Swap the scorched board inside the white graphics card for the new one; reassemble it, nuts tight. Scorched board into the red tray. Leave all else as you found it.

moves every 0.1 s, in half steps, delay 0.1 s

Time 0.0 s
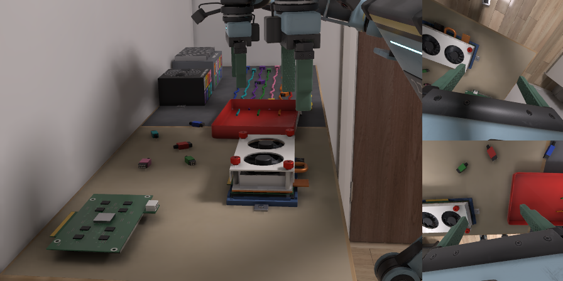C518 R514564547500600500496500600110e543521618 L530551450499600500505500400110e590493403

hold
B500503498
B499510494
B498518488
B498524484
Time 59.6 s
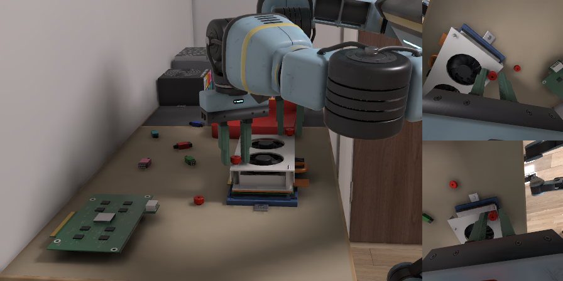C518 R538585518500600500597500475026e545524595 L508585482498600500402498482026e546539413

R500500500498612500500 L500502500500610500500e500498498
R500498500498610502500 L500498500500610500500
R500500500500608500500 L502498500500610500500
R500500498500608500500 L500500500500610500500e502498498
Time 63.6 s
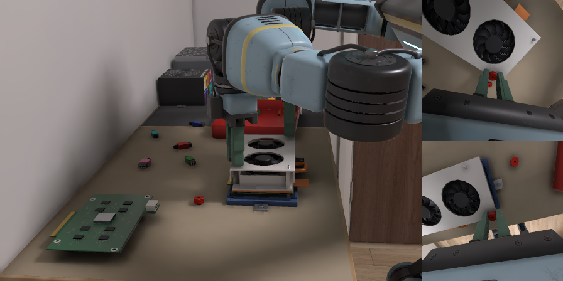C518 R538585518500600500499500600016e544529595 L509586482499600500543501410016e546540413

R500500500500390500500 L500500500498388500500
R502500500500390500500 L500500500500390500500
R502500500502388500500 L500500500500390500500e498500498
R502500500502398500500e498506500 L500500500500398500500
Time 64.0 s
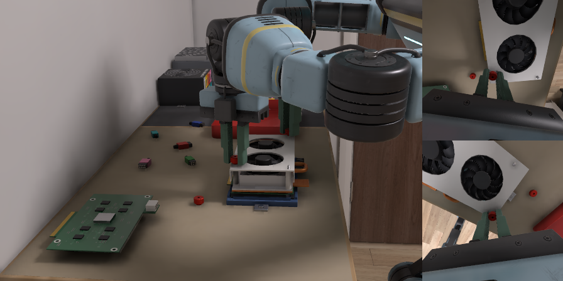C518 R538585518500600500425500566016e544531595 L508586482499600500596501472016e546540413

R502500500502436500500 L500500500500436500500
hold
hold
R500500500500500500500 L500500500500500500500
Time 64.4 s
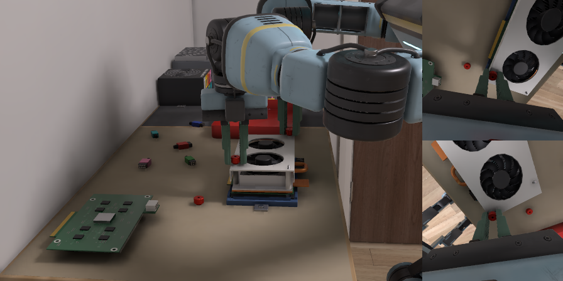C518 R538585518500600500409500542016e544531595 L509586482499600500600501499016e546540413

hold
hold
R500500500500500500510 L500500500500500500510
hold
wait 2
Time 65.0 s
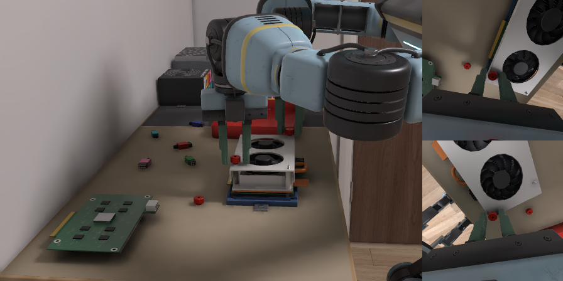C518 R538585517500600500409500542026e544531595 L508586482499600500600501500026e546540413

R500500500500508500500 L500500500500508500500
R500500500500548500500 L500500500500546500500
R500500500500588500500 L500500500500588500500
R500500500500606500500e502488500 L500500500500606500500e500496500
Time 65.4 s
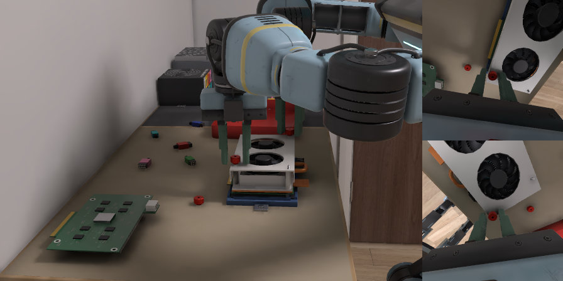C518 R538585518500600500417500556026e544531595 L508586482499600500599501484026e546540413

R500500500500610500500 L500500500500610500500
R500500500500610500500 L500498500500610500500
R500500500500610500500 L500500500500610500500e500498500
R500500500500608502500 L500500500500610500500
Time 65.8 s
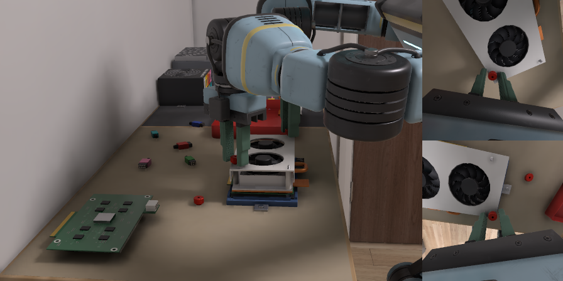C518 R538585518501600500495500600026e544529595 L509585482498600500547501412026e546540413

R500500500498610502500e502486502 L500500500500610500500
R500500500498610500500 L500500500500610500500
R500500502500610500500 L500500500500608500500e500496500
R500500500500610500500 L500500500500610500500
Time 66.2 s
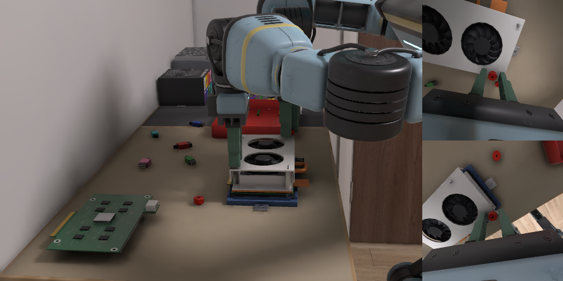C518 R538585518500600500562500578026e544527595 L508585482498600500476500403026e546540413

R500500500500610500500e502488498 L500500500500612500500
R500500500500610500500 L500502500500610500500e500498500
R500500500500610502500 L500500500500608500500
R500500500498610502500 L500498500500608500500
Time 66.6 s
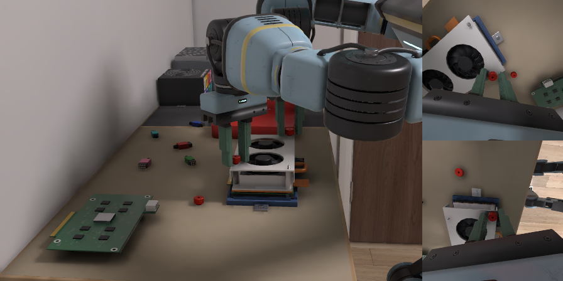C518 R538585518501600500600499495026e545523594 L508585482499600500407499462026e546539413

R500500500498610500500e502486500 L500502500500610500500e498498502
R500500500500610500500 L498500500500610500500
R500500500500608500500 L500498498500610500500
R500500500500608500500 L502500500500610500500e500498500
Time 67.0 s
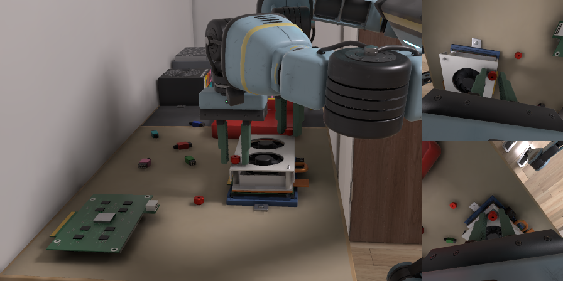C518 R538585518500600500571500429026e545521594 L508585482499600500406499534026e546539413

R500500500500610500500 L500500500500610500500
R500498500500612500500e505476493 L500500500500610500500
R500500500500610502500 L500502500500610500500e500498500
R500500500500610502500 L500500500502610500500
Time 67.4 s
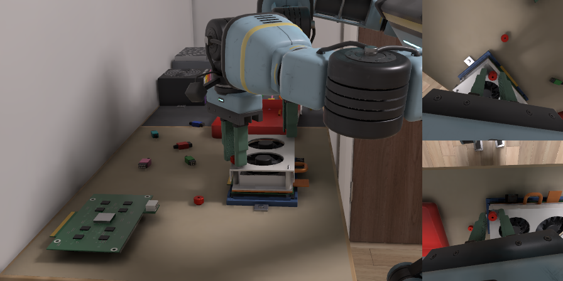C518 R538586518500600500485500401026e546516594 L509586482499600500472500596026e546539413

R500500500500602500500 L500498500502602500500
R500500500500564500500 L500502500500564500500
R500500500500522500500
hold
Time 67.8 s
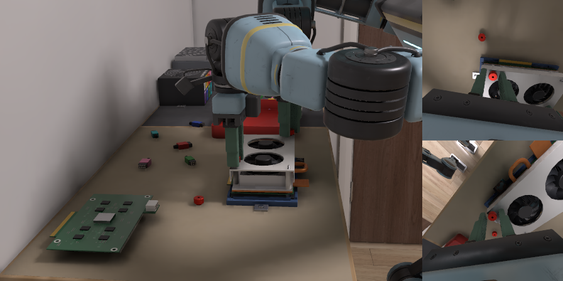C518 R538586518500600500432500427026e547514593 L508586482499600500531500595026e546540413

R500500500500500500483 L500498500500500500483
hold
L500500500
hold
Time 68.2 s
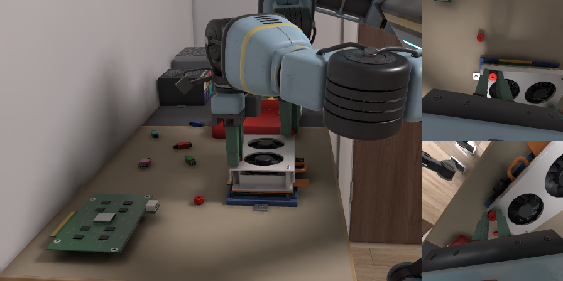C518 R538585518500600500432500427016e547514593 L509586482499600500531500595016e546540413

R500500500500492500500 L500500500500492500500
R500500500500452500500 L500500500500454500500e500494500
R500500500500412500500 L500500500500412500500
R500500500500394500500 L500500500500394500500
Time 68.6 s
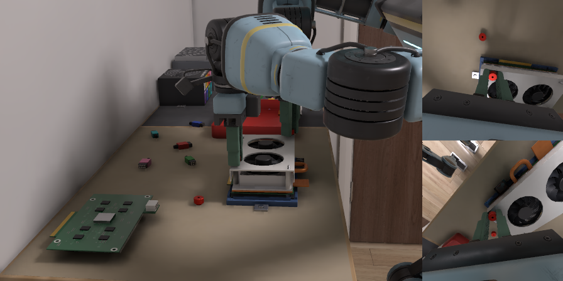C518 R538585518500600500444500417016e546515593 L509586482499600500517500599016e546539413

R500500500500390500500 L500500500500390500500e498498502
R500500500500390498500 L500500500500390500500
R500500500500390498500e498510498 L500500500500390500500
R500500500500390500500 L500500500500390500500
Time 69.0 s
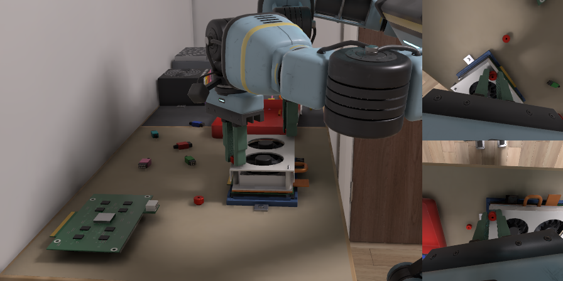C518 R538585518500600500532500405016e545520594 L509585482499600500431499572016e546539413

R500500500500390500500 L500500500500390500500
R500500500500390500500 L500500500498390500500e500496500
R500500500500390500500 L500500500498390500500
R500500500502390500500 L500500500500390500500
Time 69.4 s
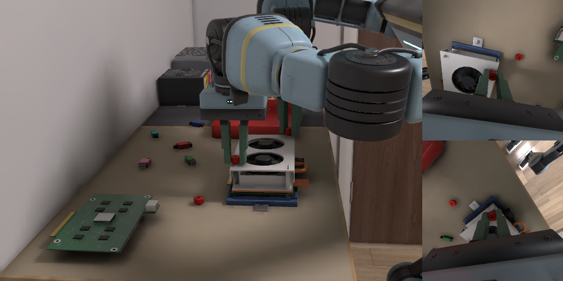C518 R538585518500600500592500461016e545523595 L509585482498600500400498497016e546539413

R500500500502390500500 L500500500500390500500e500498500
R500500500500390500500 L500500500500390500500
R502500500500390498500e498508500 L500500500500390500500
R502500500502392498500 L500500500500392500500
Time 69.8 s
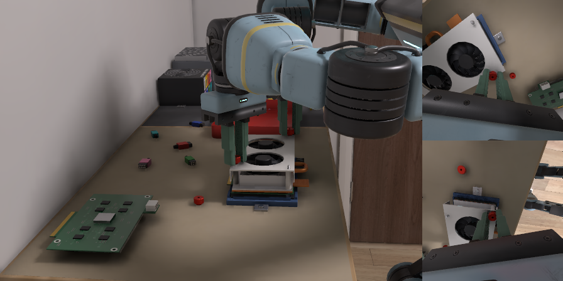C518 R538585518500600500591500542016e544526595 L508585482498600500435499424016e546540413

R502500500500390500500 L500500500500390500500e500498500
R502500500500390498500 L500500500500390500500
R502500500502390498500 L500500500500390500500
R502500500502390500500e499502496 L500500500500390500500
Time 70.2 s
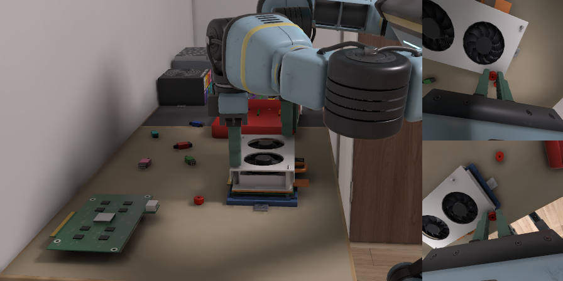C518 R538585518500600500530500595016e544529595 L508585482498600500513500401016e546540413

R502500500500390500500 L500500500500390500500
R502500500502390498500 L500500500500390500500
R500500500502390500500 L500500500500390500500
R500500500500390500500 L500500500500390500500e496498503
